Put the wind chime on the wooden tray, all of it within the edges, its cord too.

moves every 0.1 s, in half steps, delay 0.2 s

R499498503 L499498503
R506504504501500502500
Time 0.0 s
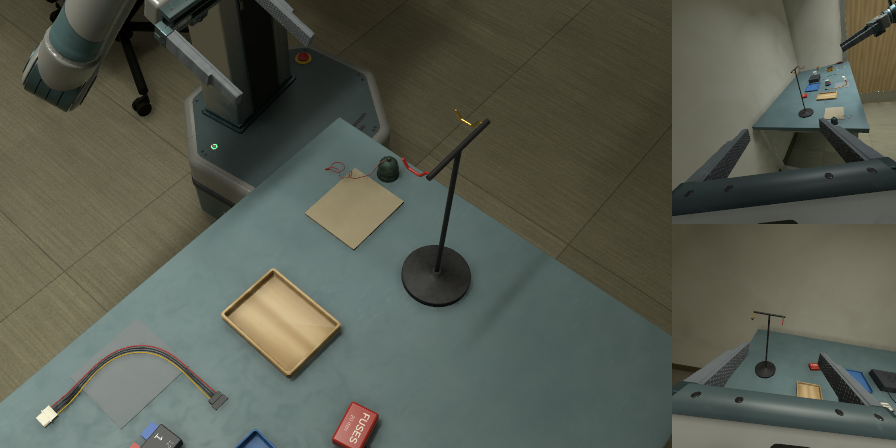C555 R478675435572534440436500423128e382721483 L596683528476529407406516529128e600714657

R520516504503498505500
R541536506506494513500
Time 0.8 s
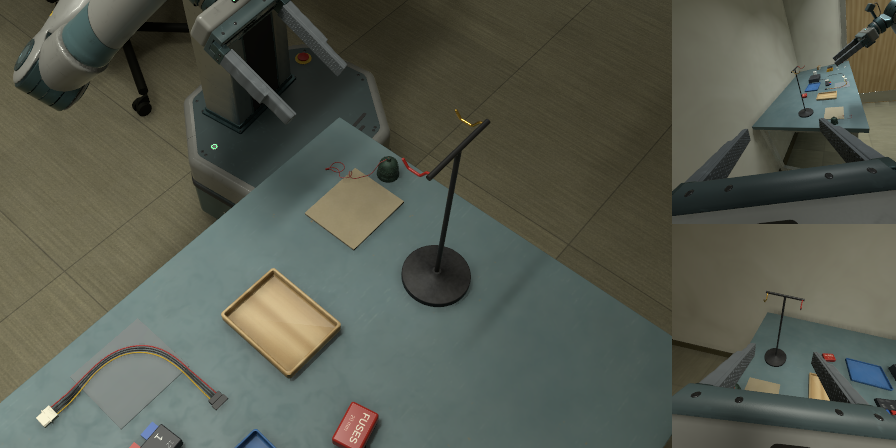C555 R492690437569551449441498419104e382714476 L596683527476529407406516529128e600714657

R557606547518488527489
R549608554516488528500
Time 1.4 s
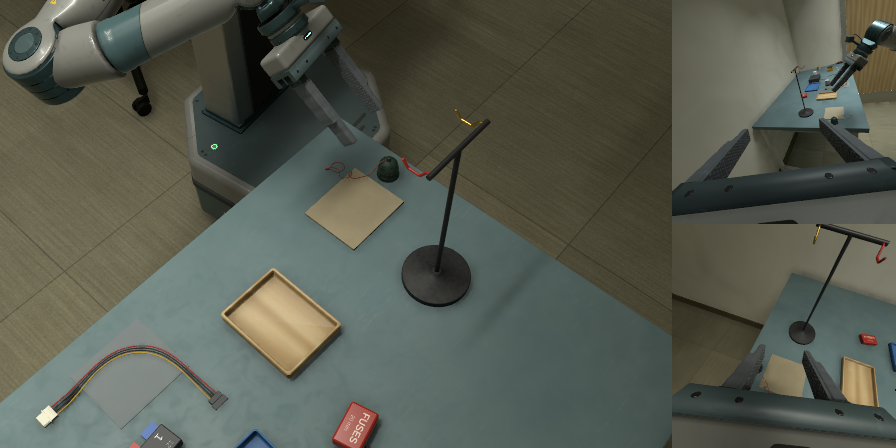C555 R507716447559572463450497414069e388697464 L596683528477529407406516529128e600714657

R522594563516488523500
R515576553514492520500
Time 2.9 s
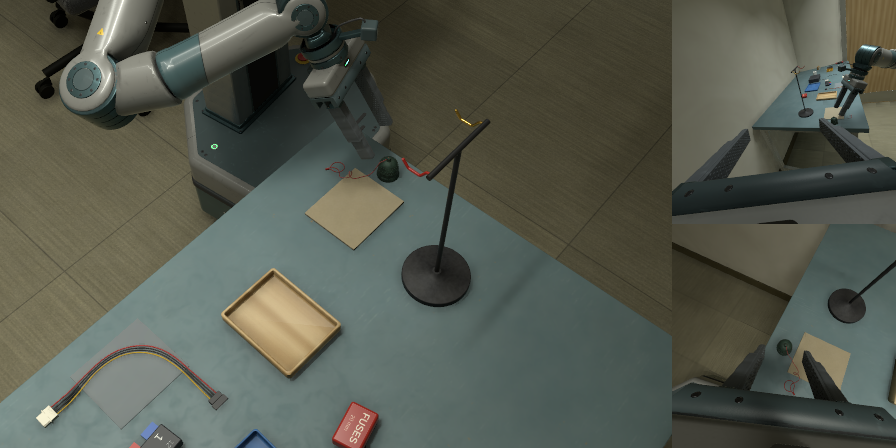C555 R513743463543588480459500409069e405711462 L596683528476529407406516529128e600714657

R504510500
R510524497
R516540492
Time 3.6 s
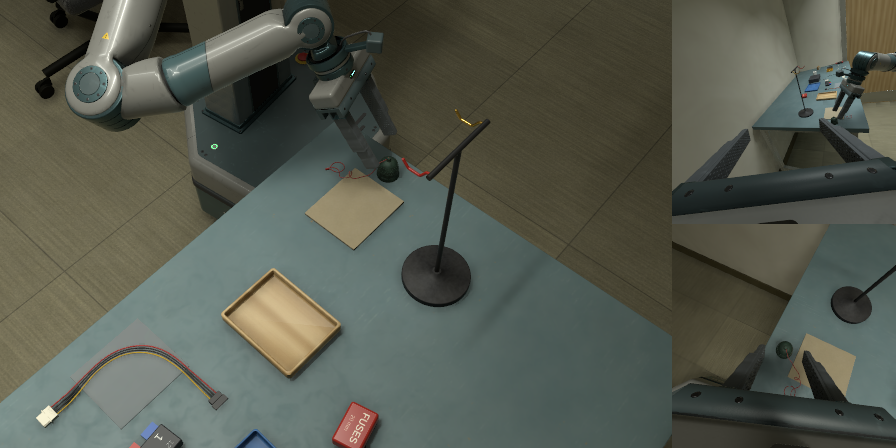C555 R516749462543588481459500409069e406714464 L596683528476529407406516529128e600714657

R509526496
R505514497
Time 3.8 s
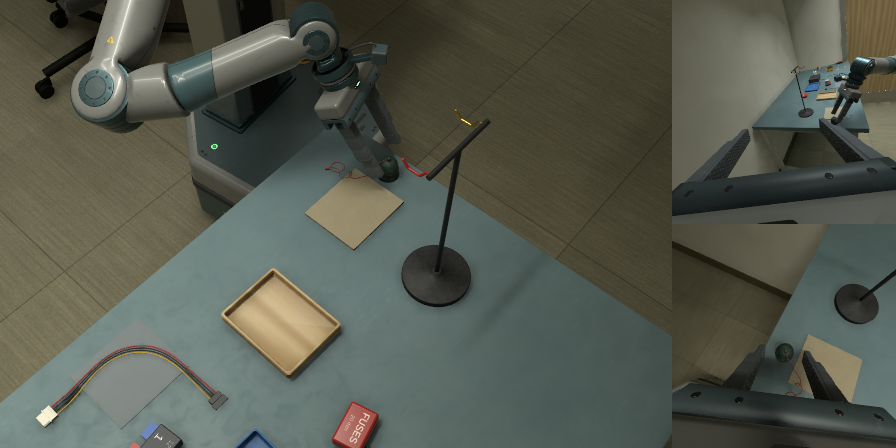C555 R517753461543588481459500409069e407717465 L596683528476529407406516529128e600714657

hold
hold
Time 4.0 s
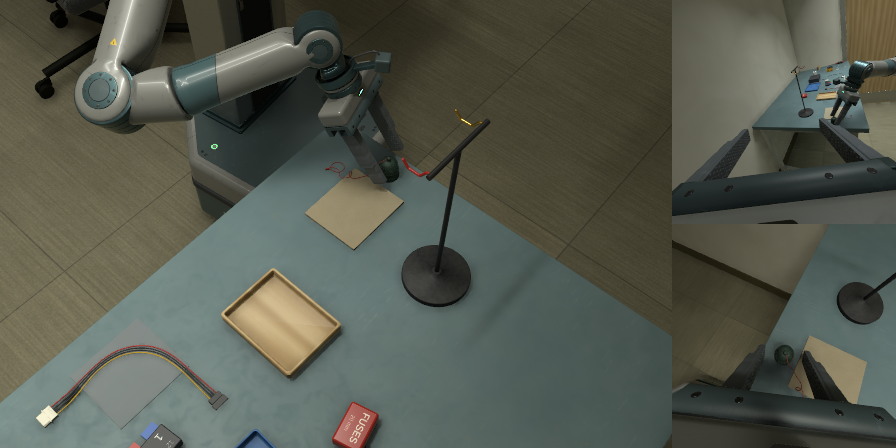C555 R519756461543588481459500409069e408718466 L596683528476529407406516529128e600714657

R499498503499500498460
R499498503499500498460
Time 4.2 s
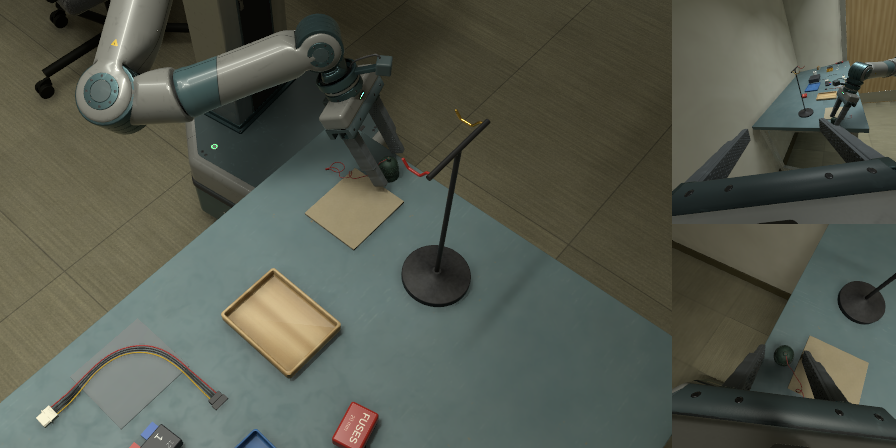C555 R519758460543588481459500409069e408719466 L596683528476529407406516529128e600714657

R499498503500500500460
R499498503500500500490
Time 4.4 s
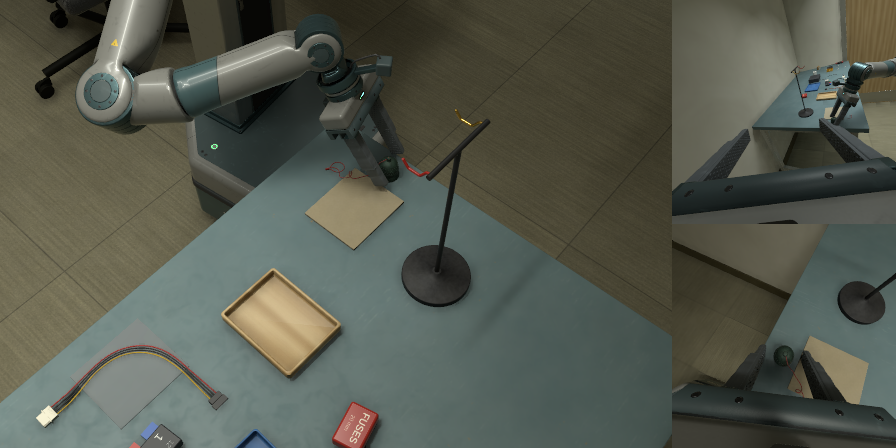C555 R519758460543588480459500409051e408719466 L596683528476529407406516529128e600714657

R499498503500500500490
R499498503500500500490
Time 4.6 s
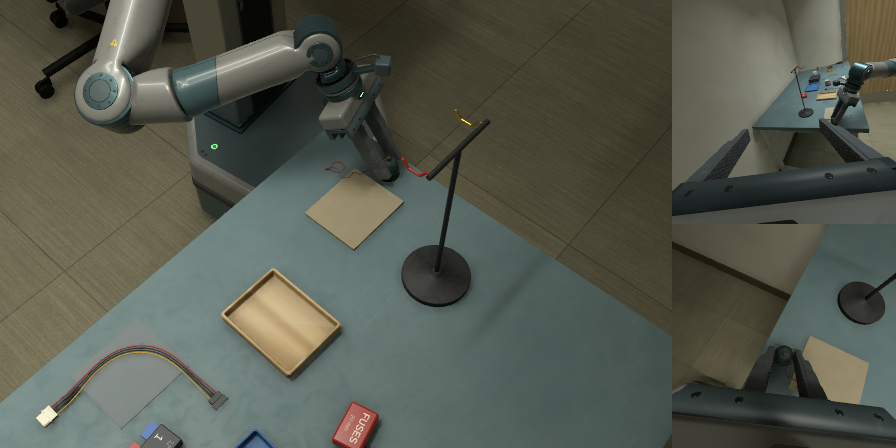C555 R519758460543588480459500409035e408719466 L596683528476529407406516529128e600714657

hold
hold
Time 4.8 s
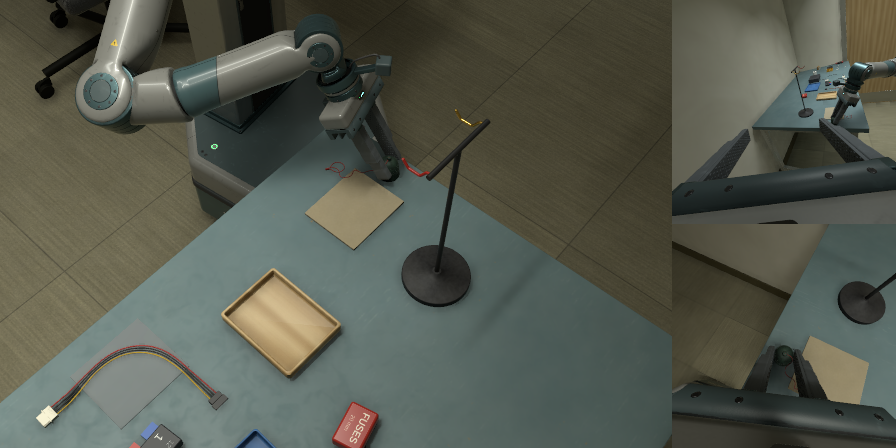C555 R519758460543588480459500409035e408719466 L596683528476529407406516529128e600714657

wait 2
R496484502
R494470501
R490452503
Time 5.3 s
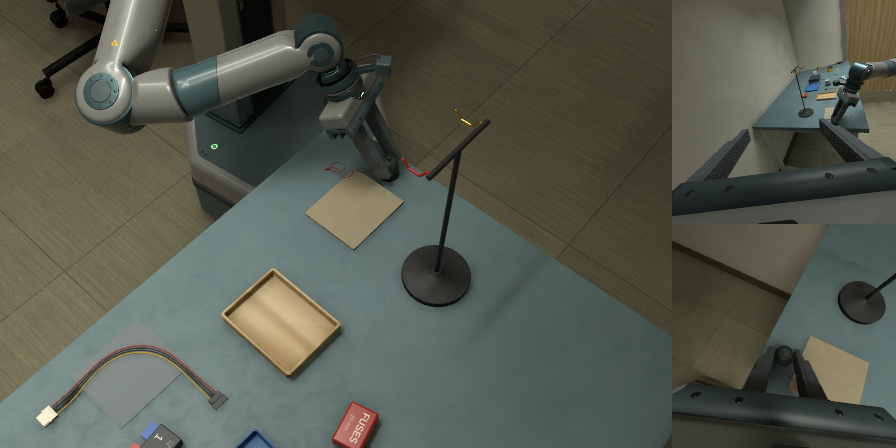C555 R519758460543588480459500409035e408719466 L596683528476529407406516529128e600714657

R488440504
R484424504500502500500
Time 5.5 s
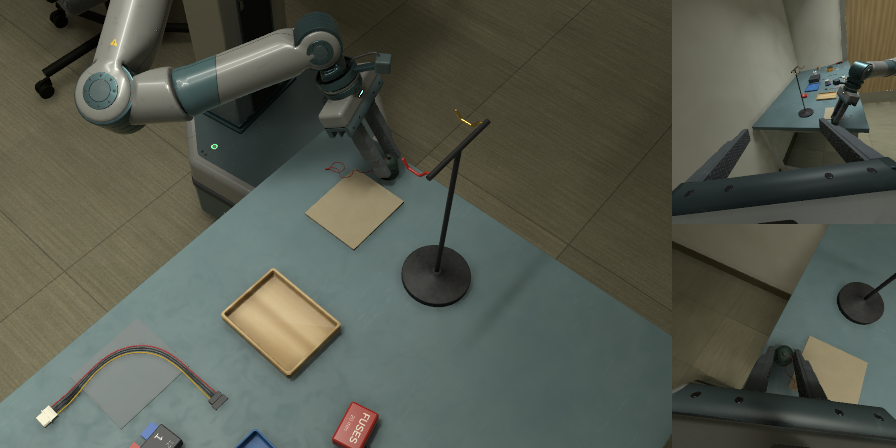C555 R519756460543588481459500409035e408718466 L596683528476529407406516529128e600714657

R481410503500506500500
R477396503500512500500
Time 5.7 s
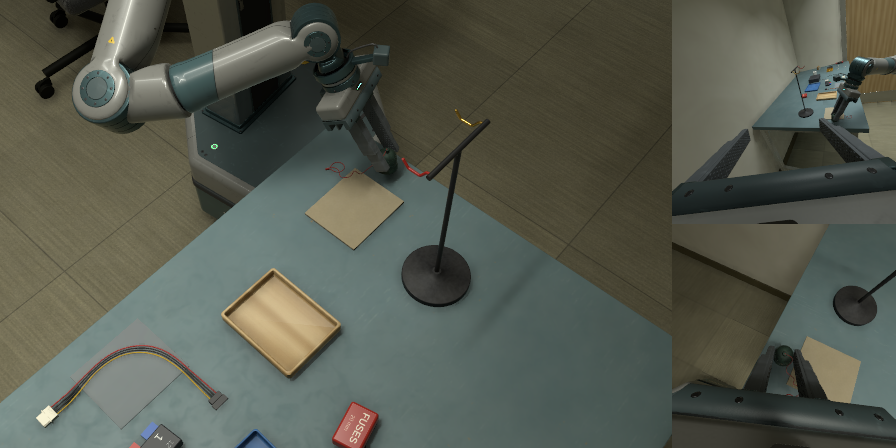C555 R518753460543588480459500409035e408716465 L596683528476529407406516529128e600714657

R475386504500518500500
R472376498499524498500e529442463
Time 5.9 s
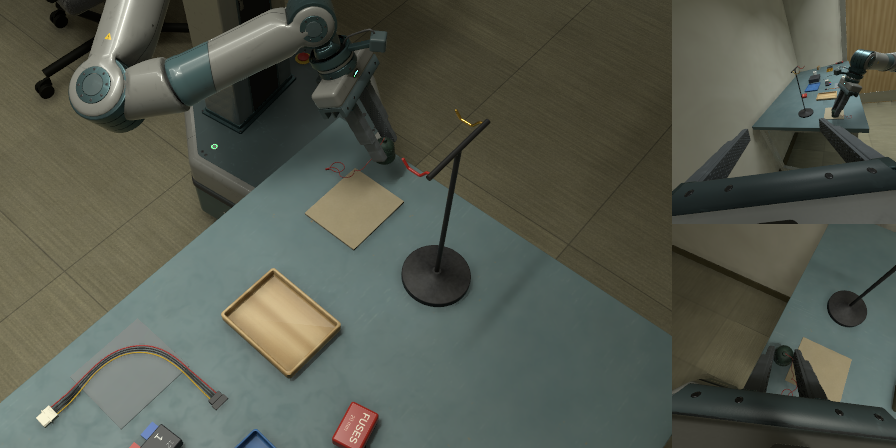C555 R516744461543588480458500409035e408712462 L596683528476529407406516529128e600714657

R470374493500526500500e520408454
R460380478500526500500e495392460
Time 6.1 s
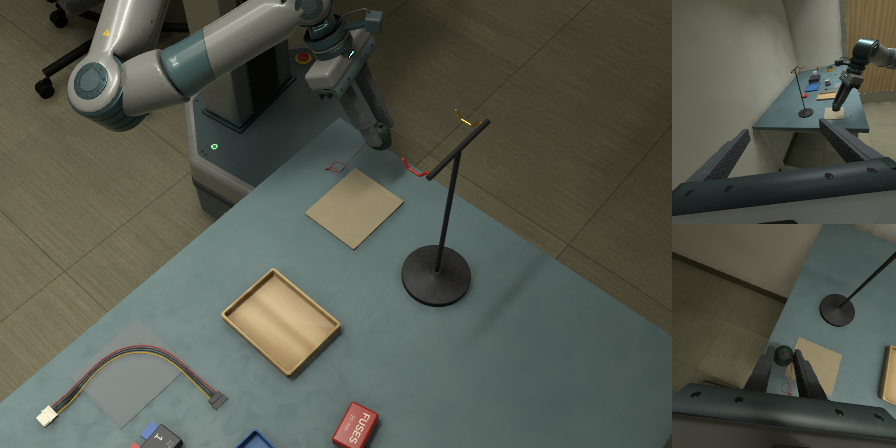C555 R514734461542588478454500411035e410709460 L596683528476529407406516529128e600714657

R451390460500526500500e470386471
R442414433500526500500e438394488
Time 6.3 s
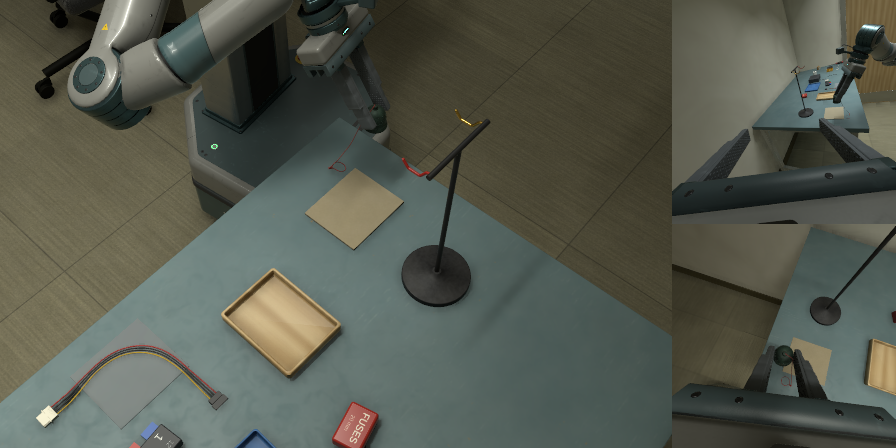C555 R512726460541588475449500414035e412702456 L596683528476529407406516529128e600714657

R436438411500526500500
R435466396499526498500
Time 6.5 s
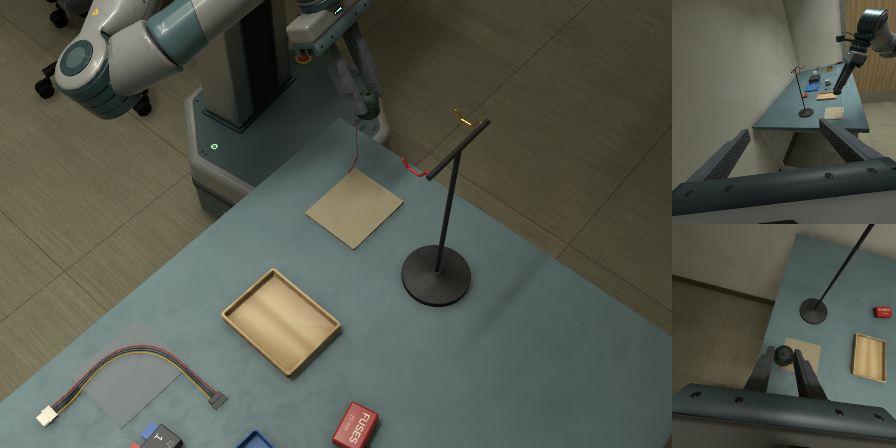C555 R508714457538588471440500420035e409691453 L596683528476529407406516529128e600714657

R436484389497526499500
R437496388497526499500
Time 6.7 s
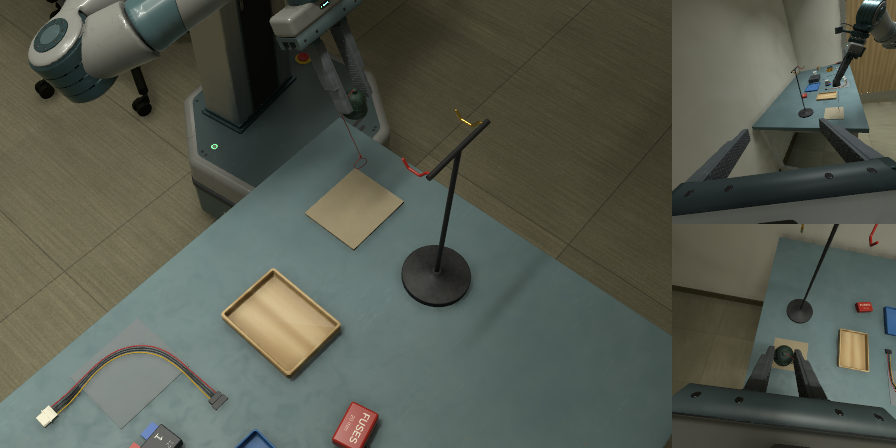C555 R504709452536588469436500424035e403682453 L596683528476529407406516529128e600714657

R437500388497526499500
R436502386497526499500
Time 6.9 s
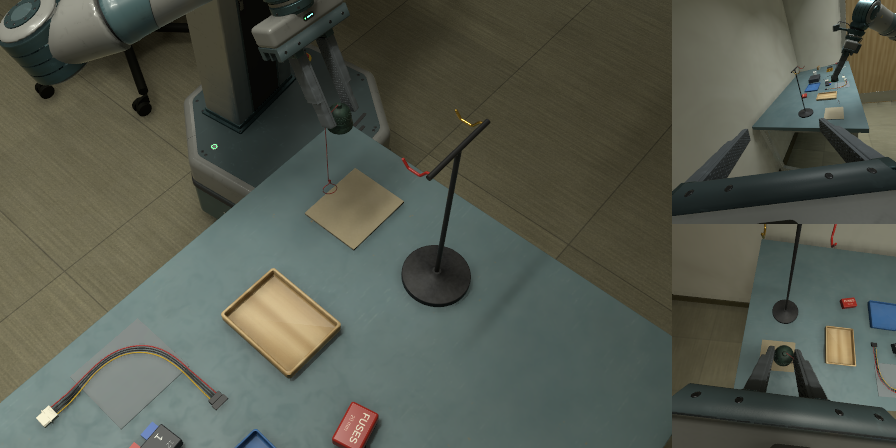C555 R497706440534588466428500430035e395675455 L596682528476529407406516529128e600714657

R435502387497526499500
R436502391497524499500
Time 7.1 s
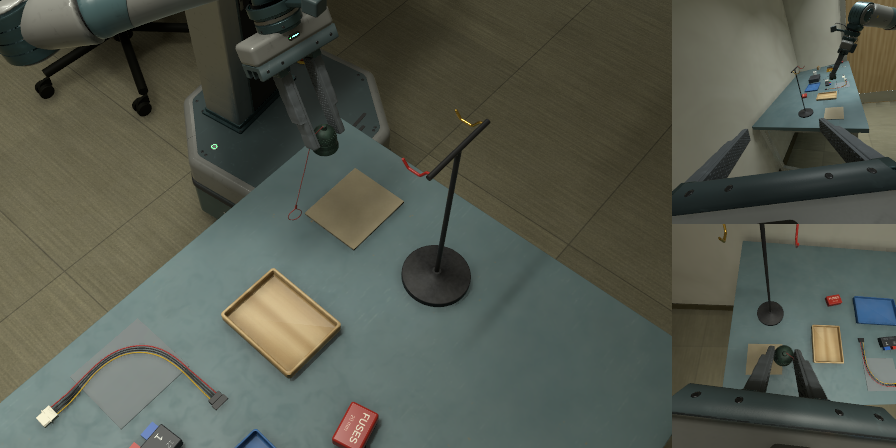C555 R492706430531588463423500436035e388668458 L596683527476529407406516529128e600714657

R441502395497524499500
R446502406497522499500
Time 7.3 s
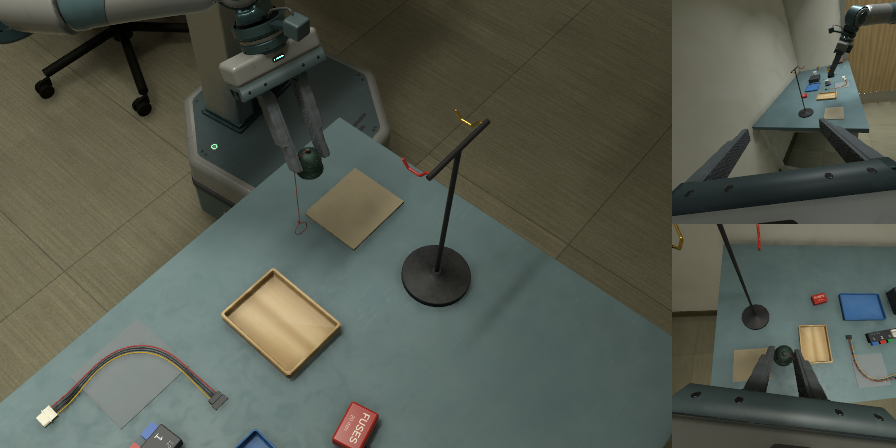C555 R486707420528587460418500442035e384661460 L596682528476529407406516529128e600714657

R452502417498520501500
R460502433498516501500
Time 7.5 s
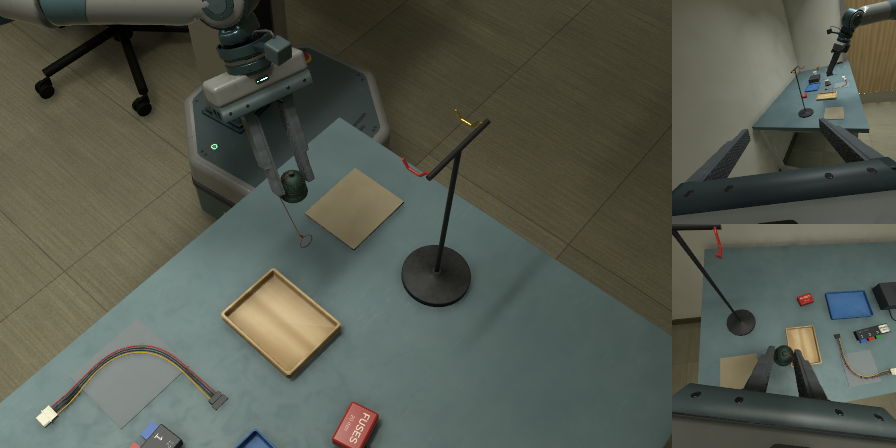C555 R481707410525587458414500448035e382656461 L596682528476529407406516529128e600714657

R469500446
R476500461498506501500
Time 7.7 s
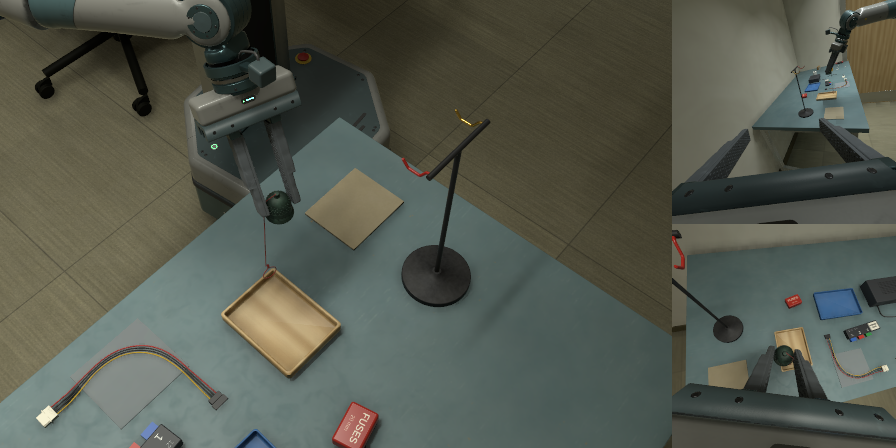C555 R476708402523587457411500454035e382655462 L596683527476529407406516529128e600714657

R482498473
R489498487
